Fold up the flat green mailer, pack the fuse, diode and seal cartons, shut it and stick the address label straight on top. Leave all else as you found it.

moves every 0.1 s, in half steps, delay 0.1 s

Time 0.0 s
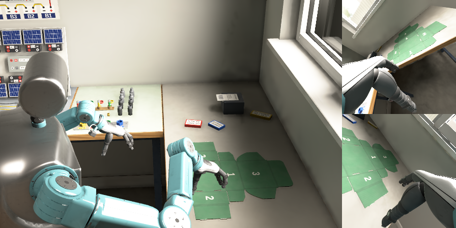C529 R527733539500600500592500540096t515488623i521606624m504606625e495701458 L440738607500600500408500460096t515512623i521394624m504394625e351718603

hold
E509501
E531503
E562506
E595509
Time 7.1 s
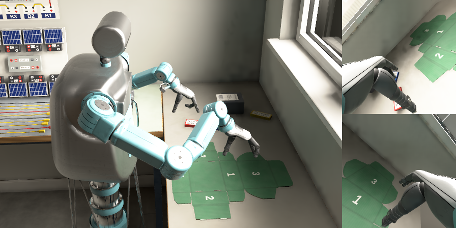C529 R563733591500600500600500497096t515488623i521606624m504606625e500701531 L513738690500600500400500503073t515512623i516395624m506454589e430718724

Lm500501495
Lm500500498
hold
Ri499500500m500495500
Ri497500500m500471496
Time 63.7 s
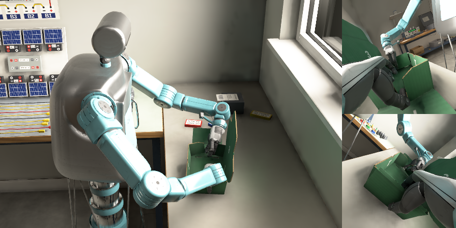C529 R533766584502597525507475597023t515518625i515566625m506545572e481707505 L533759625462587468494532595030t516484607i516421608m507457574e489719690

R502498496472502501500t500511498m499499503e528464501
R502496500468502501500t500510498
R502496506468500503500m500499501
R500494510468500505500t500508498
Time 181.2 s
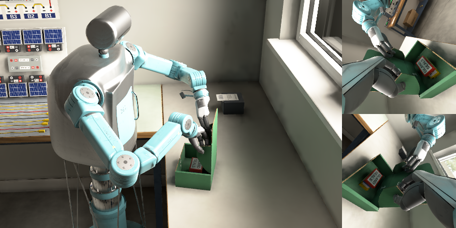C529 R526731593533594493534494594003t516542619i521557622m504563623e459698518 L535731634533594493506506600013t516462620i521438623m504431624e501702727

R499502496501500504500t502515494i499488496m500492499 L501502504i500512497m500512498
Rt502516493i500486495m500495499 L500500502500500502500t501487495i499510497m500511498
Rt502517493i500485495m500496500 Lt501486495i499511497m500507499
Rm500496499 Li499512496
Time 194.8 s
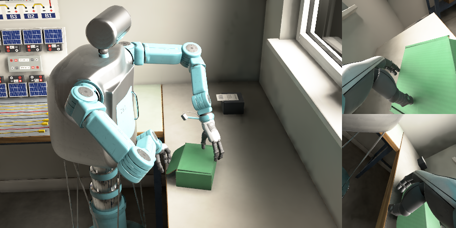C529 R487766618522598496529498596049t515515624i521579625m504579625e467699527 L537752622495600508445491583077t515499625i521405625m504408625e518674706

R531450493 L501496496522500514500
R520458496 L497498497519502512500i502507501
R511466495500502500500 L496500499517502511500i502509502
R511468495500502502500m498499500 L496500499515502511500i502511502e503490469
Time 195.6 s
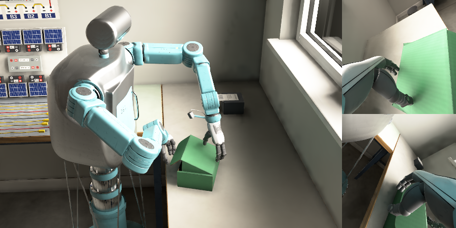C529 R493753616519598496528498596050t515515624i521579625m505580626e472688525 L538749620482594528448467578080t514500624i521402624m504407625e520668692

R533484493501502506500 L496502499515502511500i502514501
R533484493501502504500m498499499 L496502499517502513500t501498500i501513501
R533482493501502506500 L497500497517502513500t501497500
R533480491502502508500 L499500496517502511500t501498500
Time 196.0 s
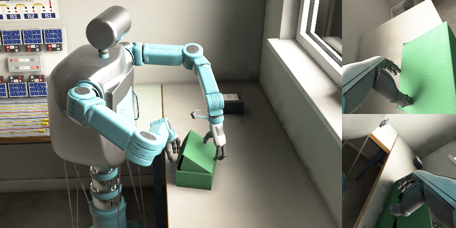C529 R498751615514599497529499596049t515515624i521579625m504579626e474681525 L538748620476589537451455575076t515500624i522411626m504407625e520669686

R533480493502502508500 L501498496515502511500i501504500
R533484493 L501498496515502511500t500501500i500502500
R525488494500500502500 L500498498i500501500
Rm500499500 L498498500505500503500i501500500
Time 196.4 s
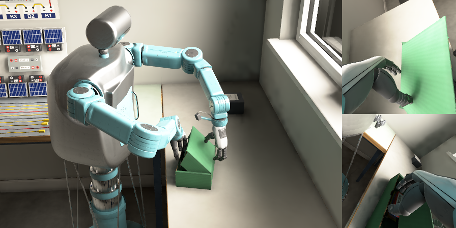C529 R504747614509600498529499596049t515515624i521579625m503579625e476675526 L538748620469583547455444569072t515498624i522413626m504407625e519670678

L498500500i500499500
R502500500500502500500 Li500498500
Rm500500501 Li500498500
Li500497500
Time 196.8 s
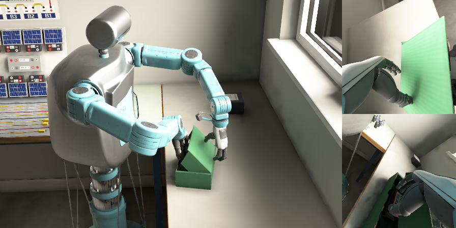C529 R506746614509600498529499596049t515515624i521579625m504579625e476673526 L538747619468581549455442568074t515498624i521412626m504407625e518670676

R504500499500500500500 L502500500i500497500
R511498495m500501500 L502500498503500503500i500496499
R515496495 L502500498505500503500i500496499
hold
hold
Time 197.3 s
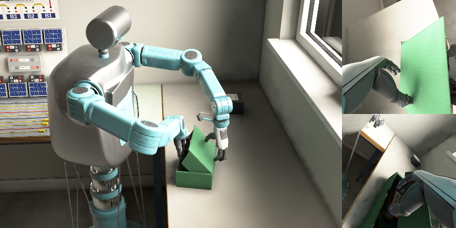C529 R507746613509600498529499596049t515515624i521579625m504579626e477673526 L538747619467580550456440567076t514499624i521408625m504407625e518671675

Li501498500
Lt502501500
R492510502500500500500 L497502505495500497500
R472530504500498500500 L489504513481496488500
R464536504500496500500 L483506516473494481500
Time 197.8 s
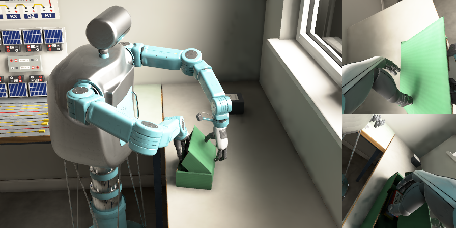C529 R506748613509600498528499596049t515515624i521579625m504579626e477673526 L538747619469582548455443568077t515499624i521406625m504407625e518671676

R476520503500498498500 L487506513473498481500t501500500i500501501
R488506501499500494500m500500499 L492508508476500485500i500503501
R490502500498500490500 L494510508478500486500
R486502503497500488500 L494510508478500486500i500503500
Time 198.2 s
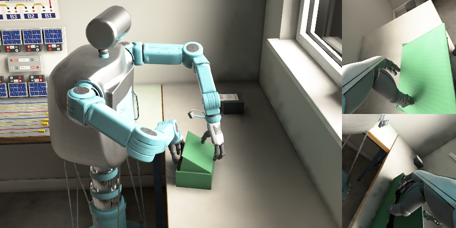C529 R501752614512599498527499596049t515515624i521579625m504579625e475678525 L536749621479593531447462576079t516500624i521406625m504407625e520668690

R486500503497500486500 L494510508478500486500t499498500i500503500
R484494504499500488500 L495512507481500488500
R482486504 L497512507481500488500t499497500
R486478503500500502500 L497512507481502488500t499497501i501502501
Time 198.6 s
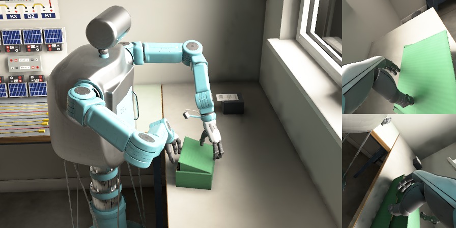C529 R498751614520598497527498596050t515515624i521579625m504580625e473683524 L535750622488598518444479580078t516500624i521408625m504407625e520669699

R498470500500500510500m500500501 L497510507483502489500t498497501e494512530
R514476497502500518500 L499508504488500492500t498497501
R532492495503500522500 L498508502493500495500i500502500
R545508498505500521500e526464523
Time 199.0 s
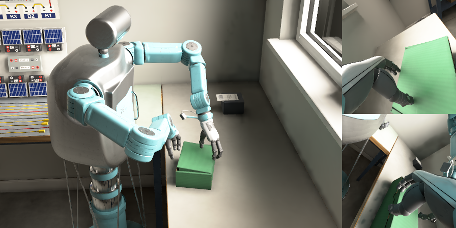C529 R499746614512599497527499596050t515515624i521579625m504580625e474677524 L535751622495600507443491582077t516499625i521408626m504407625e519672705

R546522512504500518500e530482534 Lt498497500
R535528517503500512500e526502533
R515526511
R502520502 L500504502500500498500t500500499i501501500
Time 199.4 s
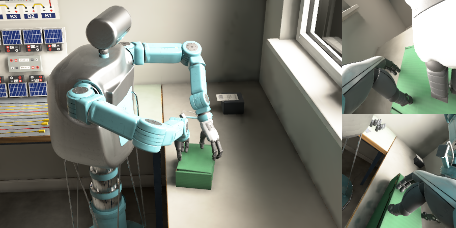C529 R506750616500600500527500596049t515515624i521578625m504580626e479673530 L535752622495600506443492582074t514497625i521408626m504407625e519672706

R500514500 Lt501502500
R500510500
L500502500
hold
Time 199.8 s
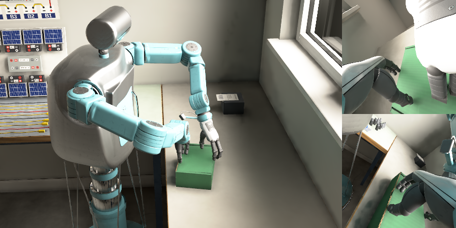C529 R507753616501600500527500596049t515515624i521579625m504579625e480675531 L535752622496600506443493582076t515499625i521408625m504407625e518673707

Li500502500
hold
E506500
Li500501500 E527500
E551500
E565500
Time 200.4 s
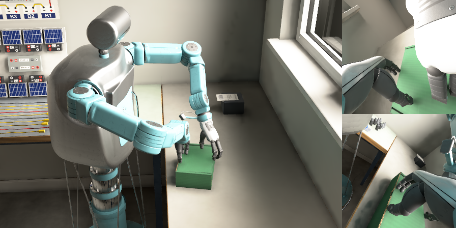C529 R507753616501600500527500596049t515515624i521579625m504579625e480675531 L535752622496600506443493582076t515499625i521408625m504407625e518673706

Rm499501500 E557500
hold
hold
hold
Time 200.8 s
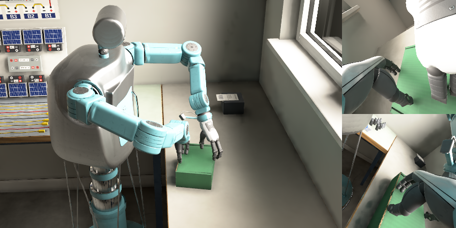C529 R506753616501600500527500596049t515515624i521579625m504579625e480675531 L535752622496600506443493582076t515499625i521408625m504407625e518673706

hold
Rm500501501
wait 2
R500478498 L500476500
R503454492t500503500i500498500m500498500 L501452508500500498500t500499499i500504500m500503500
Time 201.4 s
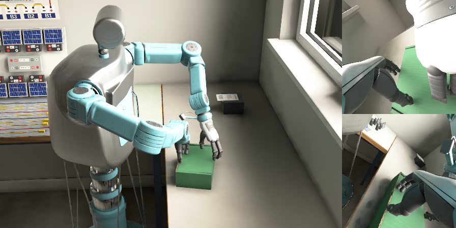C529 R506752616500600500527500596050t515515624i521579625m504580625e480675531 L535752622496600506443493582076t515499625i521408625m504407625e518673706

R515446465500502500500t500505500i500495500m500491499 L503450544497492490500t500494499i500509500m500509500
R527456432500504502500m500494499 L504468585494482479500t500489500i500513500m500512500e473490588
R537472409500506502500t500504500i500496500m500495500 L506490611492476473500t500487500i500513500m500512500e456514611
R542486397500506500500t500503500i500496500m500496500 L507504619492476469500t500487500i500512500m500512500e441532614
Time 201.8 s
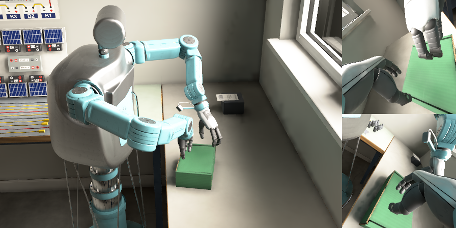C529 R510742606500600500529500596040t515519624i521574625m504573625e476669525 L536743635506600503436502577059t515492624i521419625m504417625e516669718

R542494393500506500500t500503500i500496500 L507512621492474469500t500489500i500512500m500512500e429536611
R542496397500504500500t500503500i500496500 L507512621492474469500t500490500i500512500m500512500e420532602
R534496416500504500500t500503500 L507512621492474469500t500491500i500505500m500510500e413526590
R525498440t500506499i500496499m500498499 L507514621492474469500t500491500i500504500m500505500e410518579
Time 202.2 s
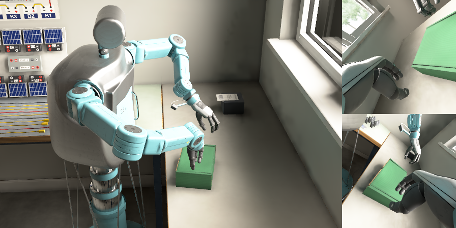C529 R519741586500600500532500595034t515522624i521570625m504570625e465670515 L538745657525597500426519565034t515480624i521431625m504430625e501676741

R515498467t500500501i501500500m500499500 L509514621492474467500t500499500i500503500m500501500e411510569
Rt500504500i500497500m500499500 L509512621492476467500t501490498i500510498m500504499e418502554
Rt501514497i500491498m500495499 L509512621492476467500t500497500i500501500m500501500e429494543
Rt499500500i500501500m500501500 L507514621492474469500t501491498i500504499m500503499
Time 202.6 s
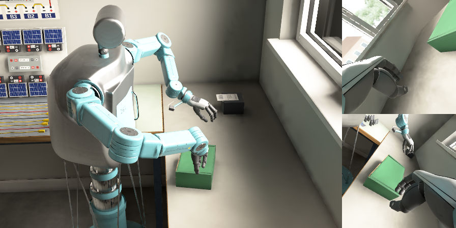C529 R522740578500600501533500594029t515524624i521568625m504569625e463671513 L540747684547588501422541548022t515473624i521437625m504435625e481678756

Rt500496501m500501501 L509514619492474469500t499502501i500496501m500499501
L509512619492474467500
L509512619490474467500
Rt500499500 L509514619490474467500i500498500
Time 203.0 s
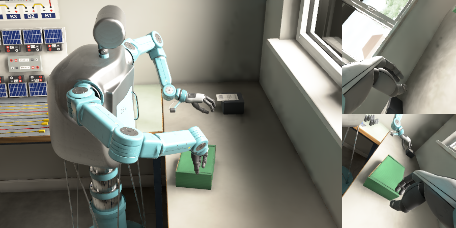C529 R522740578500600500533500594028t515525624i521568625m504569625e463671513 L543749710565575507426561530017t515469624i521438625m504436625e471677761

L509514617492474469500
L509514617492474469500
L511514617492474469500e521530486
L512514611492474471500e528536480
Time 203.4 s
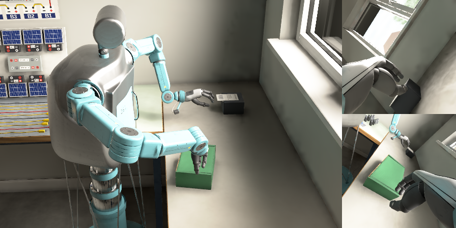C529 R522740578500600500533500594030t515525624i521569625m504569626e463670513 L545752736579559516439578513020t515471625i521436625m504436626e471680761

L511510591494478475500
L505508569495484482500
L503504536497490490500
L503502510
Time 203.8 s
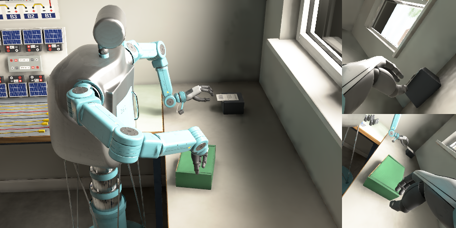C529 R522740578500600500533500594030t515525624i521569625m504569626e463670513 L547753758586544526454589500020t515471625i521436625m504436626e475687758

hold
hold
L500500500
hold
L510504499
